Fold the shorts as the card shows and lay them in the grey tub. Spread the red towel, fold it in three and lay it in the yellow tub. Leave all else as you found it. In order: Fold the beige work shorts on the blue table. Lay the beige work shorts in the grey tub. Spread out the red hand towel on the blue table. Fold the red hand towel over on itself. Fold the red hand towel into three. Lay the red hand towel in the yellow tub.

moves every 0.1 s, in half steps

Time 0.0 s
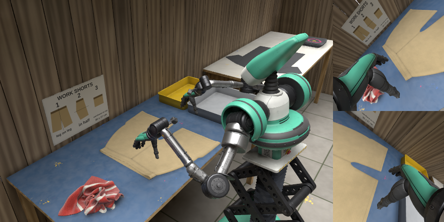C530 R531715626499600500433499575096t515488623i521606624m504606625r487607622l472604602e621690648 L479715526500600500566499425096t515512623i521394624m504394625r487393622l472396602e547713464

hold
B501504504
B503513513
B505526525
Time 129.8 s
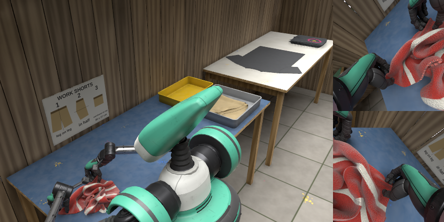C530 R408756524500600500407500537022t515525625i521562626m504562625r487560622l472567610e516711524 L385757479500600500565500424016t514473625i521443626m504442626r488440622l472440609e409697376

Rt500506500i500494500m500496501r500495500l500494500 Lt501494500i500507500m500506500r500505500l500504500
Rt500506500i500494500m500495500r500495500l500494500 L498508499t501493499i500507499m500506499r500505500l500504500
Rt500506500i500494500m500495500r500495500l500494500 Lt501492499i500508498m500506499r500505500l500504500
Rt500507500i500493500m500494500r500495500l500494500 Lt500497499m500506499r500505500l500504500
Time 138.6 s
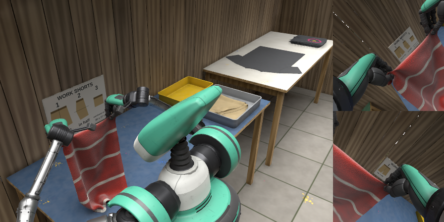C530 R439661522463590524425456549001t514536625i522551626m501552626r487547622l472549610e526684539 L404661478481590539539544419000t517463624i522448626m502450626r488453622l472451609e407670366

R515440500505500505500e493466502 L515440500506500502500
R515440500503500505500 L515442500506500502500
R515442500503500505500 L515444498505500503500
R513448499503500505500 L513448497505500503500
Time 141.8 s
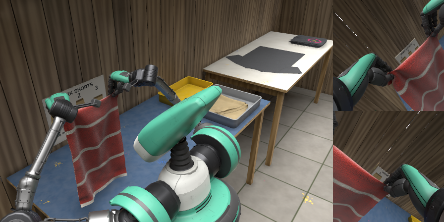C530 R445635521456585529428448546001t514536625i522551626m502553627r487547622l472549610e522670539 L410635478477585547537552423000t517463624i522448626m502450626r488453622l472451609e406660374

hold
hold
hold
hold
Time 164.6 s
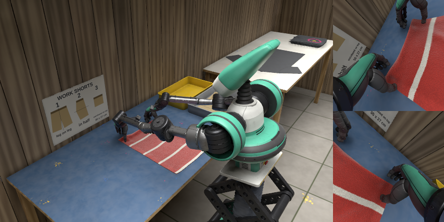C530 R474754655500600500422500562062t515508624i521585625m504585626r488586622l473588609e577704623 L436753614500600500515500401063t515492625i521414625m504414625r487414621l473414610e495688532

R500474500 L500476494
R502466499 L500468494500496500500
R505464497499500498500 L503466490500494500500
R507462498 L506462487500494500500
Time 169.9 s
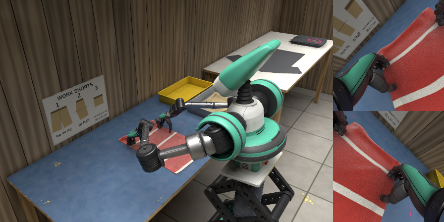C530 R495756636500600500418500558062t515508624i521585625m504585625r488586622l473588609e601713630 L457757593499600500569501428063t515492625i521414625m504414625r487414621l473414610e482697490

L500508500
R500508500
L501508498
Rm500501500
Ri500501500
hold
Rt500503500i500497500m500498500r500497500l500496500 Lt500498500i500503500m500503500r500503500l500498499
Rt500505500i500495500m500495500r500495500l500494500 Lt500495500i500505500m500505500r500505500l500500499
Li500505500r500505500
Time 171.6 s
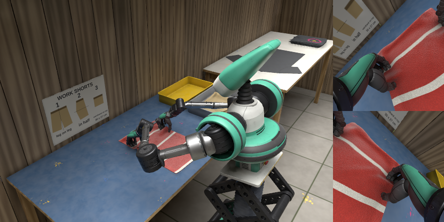C530 R495756636500600500418500558043t514515624i521574625m504574625r488571622l472571609e601714630 L457757593499600500569501428045t514487624i521427625m504427625r487429621l472410609e482697490

Rt501505500i500495500m500495500r500495500l500495500 Lt501495500i500505500m500504500r500504500
R500510500t501506500i500495500m500495500r500495500l500495500 Lt501494500i500505500m500504500r500504500
Rt500506500i500494500m500495500r500495500l500495500 Li500505500m500504500r500504500
R502508501t500506500i500494500m500496500r500494500l500495500 Lt500494500i500505500m500504500r500504500
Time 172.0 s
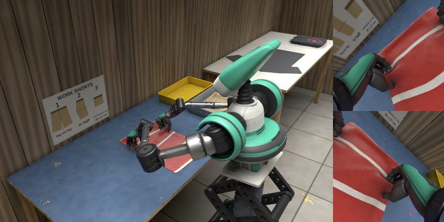C530 R495756636500600500418500558034t515519625i521568626m504569625r488565622l472565609e600714630 L457757593499600500569501428037t515484625i521432626m504432625r487434621l472410609e482697490

Rt500506500i500494500m500496500r500494500l500495500 Lt500494500i500505500m500504501r500504500
Rt500507500i500494500m500496501r500494500l500495500 Li500506500m500504501r500504500
Rt500507500i500494500m500496501r500494500l500495500 Lt500494500i500506500m500504500r500504500
Rt500507499i500493499m500495500r500494500l500495500 Lt500494500i500506500m500505500r500504500
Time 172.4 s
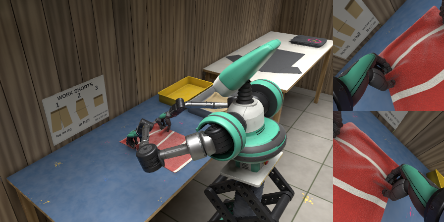C530 R495756636500600500418500558023t515525625i521562626m504564626r488557622l472559609e601714630 L457757593499600500569501428028t514480625i521438626m504437625r487439621l472410609e482697490

R500510500t500508500i500493500m500494500r500494500l500495500 Lt500494500i500507500m500505500r500504500
Rt500507500i500493500m500495500r500494500l500495500 Lt501493499i500507499m500505500r500505500
R500508500t501506500i500494500m500495500r500494500l501495500 Lt501493499i500507499m500505500r500505500
Rt501508499i500492499m500495500r500494499l501495500 Lt501493500i500507500m500505500r500505500
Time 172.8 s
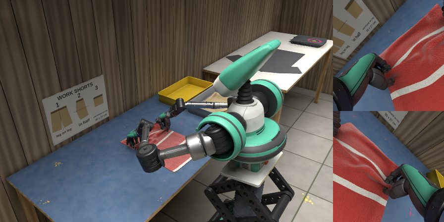C530 R495756636500600500418500558011t515530625i521555626m504558625r488550622l472553609e601714630 L457757593499600500569501428015t515474624i521445626m504443625r487444621l472410609e482697490

Rt501509499i500492499m500495500l500495500 Lm500505500r500505500
Rt500504499i500493498m500495500l500497500 Lt500495500i500507499m500505500r500505500
Rt500505499i500496499m500498499 Lt500493499i500506498m500505500r500505500
Rt502521493i499489496m500494497 Lt500492499m500505500r500505500
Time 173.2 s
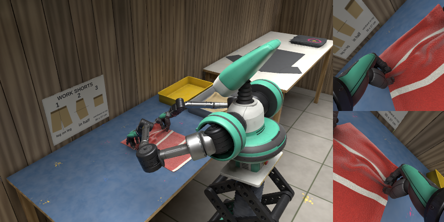C530 R495756636500600500418500558008t515530625i521551626m504555626r488547621l472549609e600714630 L457757593499600500569501428008t515472625i521450626m504449625r488450622l472410609e482697490

R501508498t503535485i498482492m500491495 Lt500497500m500505500
Rt505544477i497477488m501488494 Lt501490498i499506498m500502499
R500508500t504542478 Lt503474491i498514494m500506496l500501500
Lt505461482i497521490m501510494
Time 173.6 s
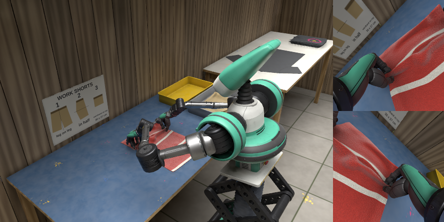C530 R495756636500600500418500558002t517534624i522551626m505553624r488547621l472549609e601714630 L457757593499600500569501428003t514468624i518451625m504450625r488453622l472411609e482697490

Lt505459480i499523488m501511494l500502501
Rt504541478 Ll500503501
Lm501511494
Lt505460480i497524488m503512494l501501500
Rm500489495
Lt505460479
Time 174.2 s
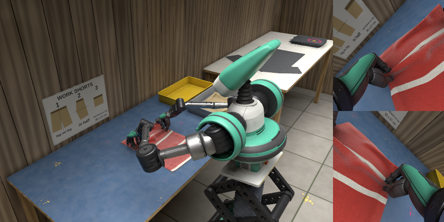C530 R495756636500600500418500558002t517535624i522551626m505553625r488547621l472549609e601714630 L457757593499600500569501428002t515467624i521451625m502451625r488453622l473413610e482697490

R500510500 Lm504513494
Ri496476488 L500510500t505459479l500501500
R500508500
hold
Rt504542478
Ll500501500
L501508498
hold
hold
hold
L500510500
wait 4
L501508498
hold
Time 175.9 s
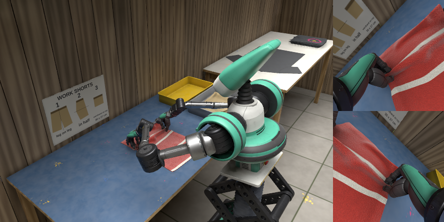C530 R495756636500600500418500558002t517535625i522551626m505553625r488547621l472549609e601714630 L457756593499600500569501428001t516467624i521451625m502451626r488453622l473415610e482697490

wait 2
R501504496 L502504499
R503500495 L505498495
R506494493 L506492493
R510488494 L508486492
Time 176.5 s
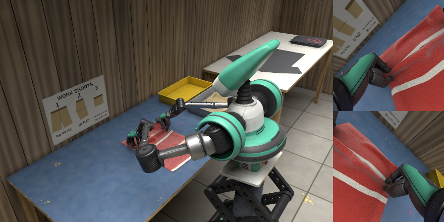C530 R495756635500600500418500558002t517535625i522551626m505553625r488547621l472549609e601714631 L458756592499600500569500428002t516467624i521451625m502451626r488453622l473415610e482697489

R510482492m500488494 L510480492
R511480490i496475487 L510478492
R511478490 L511476490499500498500
R513478491 L513476491
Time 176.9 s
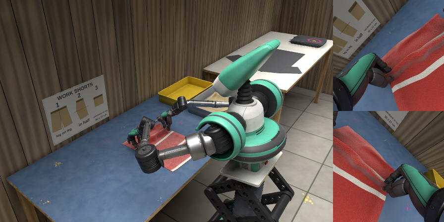C530 R498751633500600500418500558002t517535625i522551626m506553625r488547621l472549609e603713631 L460751590500600500569500428002t516467625i521451625m502451626r488453622l473415610e481695487

R513474489 L513474491
R513474489 L513472489
R513472489 L514472487
R513472489 L514472487
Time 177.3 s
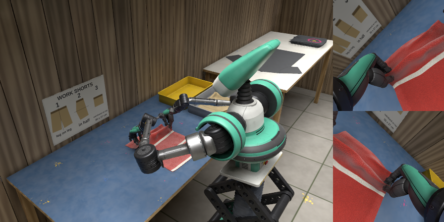C530 R501746631500600500418500558002t517535625i522551626m506553625r488547621l472549609e605712633 L463746588500600499569499428002t516467625i521451625m502451626r488453622l473415610e481693484

R516472488 L516472488
R516472488 L516472488
R516472488 L516472488
R516472488 L516470488
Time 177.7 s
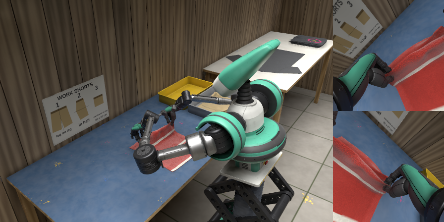C530 R504740628500600500418500558002t517535625i522551626m506553625r488547621l472549609e606711634 L466740585500600500569499428002t516467625i521451625m502451626r488453622l473415610e480691482

R516472488 L516470488
R516472488 L516472488e497484489
R514472487 L513474489
R513472489 L513474489
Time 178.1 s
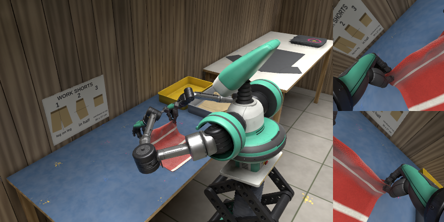C530 R507734626500600500418500558002t517535625i522551626m506553625r488547621l472549609e607709635 L469734583500600499569499428002t516467625i521451625m502451626r488453622l473415610e480688479

R513474491 L515472491
R513476489 L513474491
R511476490 L511476490
R510478492 L509478490
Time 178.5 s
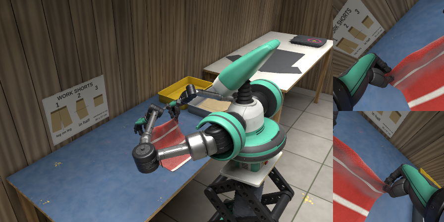C530 R510728623500600500418500558002t517535625i522551626m506553625r488547621l472549609e607708636 L472728581500600499569499428002t516467625i521451625m502451626r488453622l473415610e479687478

R508480494e500488506 L508480492
R508482494 L507482496
R508484494 L507484496
R505488495 L507488496
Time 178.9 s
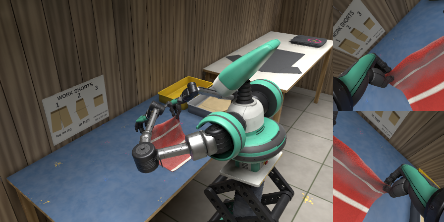C530 R512724622500600500418500558002t517535625i522551626m506553625r488547621l472549609e607706637 L474724579500600499569499428002t516467625i521451625m502451626r488453622l473415610e479685477

R503492497 L503492497
R501496498
R500498500
hold
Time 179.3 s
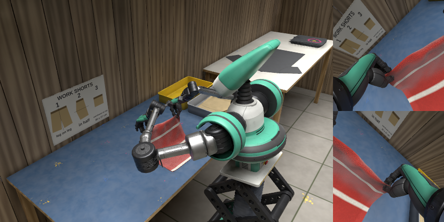C530 R512723622500600500418500558002t517535625i522551626m506553625r488547621l472549609e607706637 L474723579501600499569499428002t516467625i521451625m502451626r488453622l473415610e479685477

hold
hold
hold
hold
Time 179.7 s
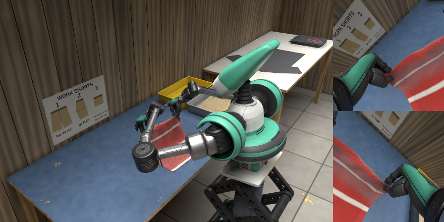C530 R512723622500600500418500558002t517535625i522551626m506553625r488547621l472549609e607706637 L474723579500600499569499428002t516467625i521451625m502451626r488453622l473415610e479685477

hold
hold
hold
hold
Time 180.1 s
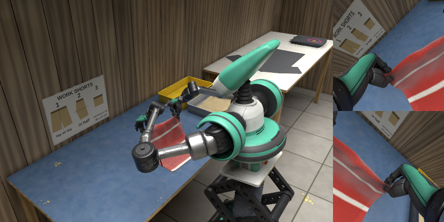C530 R512723622500600500418500558002t517535625i522551626m506553625r488547621l472549609e607706637 L474723579500600499569499428002t516467625i521451625m502451626r488453622l473415610e479685477

hold
hold
hold
hold
R502504499 L504504499502502501500
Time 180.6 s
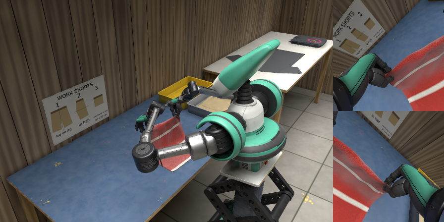C530 R512723622500600500418500558002t517535625i522551626m506553625r488547621l472549609e607706637 L474723579500600499569499427002t516467625i521451625m502451626r488453622l473415610e479685477

R505508497 L507508498
R505512497 L505512497
R505514497 L505514497
R500516500501500498500 L500518500
